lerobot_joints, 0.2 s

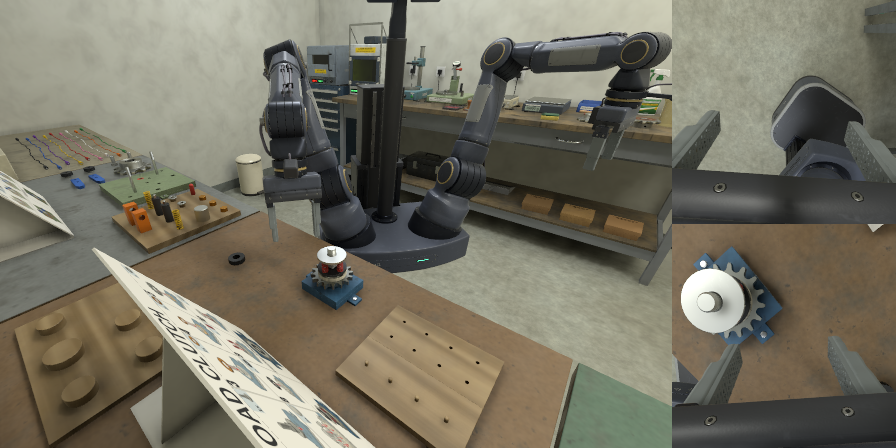R joints 12 -15 6 119 -19 62 -8, 321 -304 124, 21 0 -98, 10 -100 2, 75. L joints 2 -14 -15 92 -23 94 8, 271 420 221, 0 0 -100, 48 -88 0, 110. Torso joints 420. Base. Camera 893 -303 464, -86 13 -49, 15 99 -1
{"right_j1.pos": 12.2, "right_j2.pos": -15.5, "right_j3.pos": 5.8, "right_j4.pos": 119.0, "right_j5.pos": -18.6, "right_j6.pos": 62.4, "right_j7.pos": -7.7, "right_grip.pos": 68, "left_j1.pos": 2.1, "left_j2.pos": -14.0, "left_j3.pos": -15.2, "left_j4.pos": 92.4, "left_j5.pos": -22.9, "left_j6.pos": 94.2, "left_j7.pos": 8.4, "left_grip.pos": 100, "t1.pos": 420.3, "forward.pos": 0.0, "left.pos": 0.0, "turn_left.pos": 0.0}

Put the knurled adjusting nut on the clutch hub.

{"right_j1.pos": 13.0, "right_j2.pos": -16.5, "right_j3.pos": -2.3, "right_j4.pos": 119.3, "right_j5.pos": -18.7, "right_j6.pos": 63.7, "right_j7.pos": -24.9, "right_grip.pos": 68, "left_j1.pos": 2.1, "left_j2.pos": -14.0, "left_j3.pos": -15.2, "left_j4.pos": 92.4, "left_j5.pos": -23.0, "left_j6.pos": 94.2, "left_j7.pos": 8.5, "left_grip.pos": 100, "t1.pos": 420.3, "forward.pos": 0.0, "left.pos": 0.0, "turn_left.pos": 0.0}
